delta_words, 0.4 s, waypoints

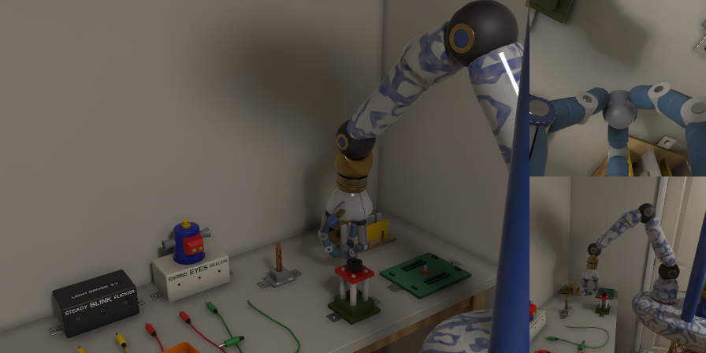R 144 578 1058, -6 100 8, -52 -10 85, 21, tips 0 -16 146, 17 9 145, -17 10 145. Camera 639, -1 36 93, 100 4 0

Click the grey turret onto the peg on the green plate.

R right 102 up 7 near 3 tipaway 3 tipleft 1 close 15t500515493i482490490m517490490
